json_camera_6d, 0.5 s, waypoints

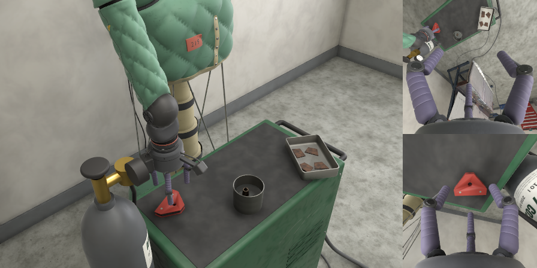R -78 139 958, 4 79 61, 4 61 -79, 80. L 187 -354 718, 4 79 61, 75 -43 50, 102. Camera 1510, -4 -79 -61
{"right": {"position": [-0.078, 0.139, 0.958], "rotation": [0.998, -0.057, 0.005, 0.039, 0.613, -0.789], "gripper": 0.080}, "left": {"position": [0.187, -0.354, 0.718], "rotation": [-0.656, -0.444, 0.610, 0.754, -0.426, 0.500], "gripper": 0.102}}

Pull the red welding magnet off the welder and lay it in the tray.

{"right": {"position": [-0.076, 0.188, 0.996], "rotation": [0.999, -0.044, 0.002, 0.028, 0.611, -0.791], "gripper": 0.080}, "left": {"position": [0.187, -0.354, 0.718], "rotation": [-0.656, -0.444, 0.610, 0.753, -0.426, 0.501], "gripper": 0.102}}
